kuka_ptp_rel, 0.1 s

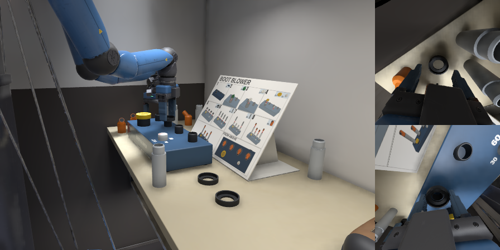R joints -45 24 73 0 -97 86, 434 136 110, 0 0 -100, -66 -75 0, 56. L joints 30 7 86 0 -93 26, 423 417 48, 0 0 -100, 83 -55 0, 78. Torso joints 786. Base. Camera 238 -887 330, 25 94 -24, 97 -26 1

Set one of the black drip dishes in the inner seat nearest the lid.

R: PTP_REL {A1 0.01, A2 0.07, A3 -1.03, A4 0.00, A5 0.96, A6 -0.01}
R: GRIP(52.5)
